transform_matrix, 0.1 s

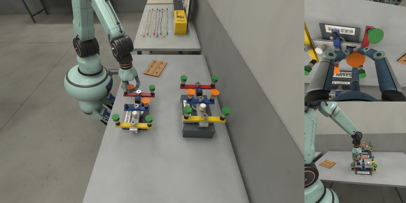R 274 -258 154, 1 1 -100, 39 92 2, 14, tips 0 -14 146, 13 7 145, -13 8 146. Base. Camera 454 -877 723, -7 68 -73, 100 7 -3
matrix: -0.919 0.394 0.012 0.274 0.394 0.919 0.012 -0.258 -0.006 0.016 -1.000 0.154; gripper: 0.014; thumb: 0.000 -0.014 0.146; index: 0.013 0.007 0.145; middle: -0.013 0.008 0.146
base: 0.000 0.000 0.000

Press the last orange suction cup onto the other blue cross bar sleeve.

matrix: -0.919 0.394 0.006 0.259 0.394 0.919 0.000 -0.304 -0.006 0.002 -1.000 0.152; gripper: 0.000; thumb: 0.000 0.005 0.135; index: -0.011 -0.005 0.128; middle: 0.011 -0.006 0.129
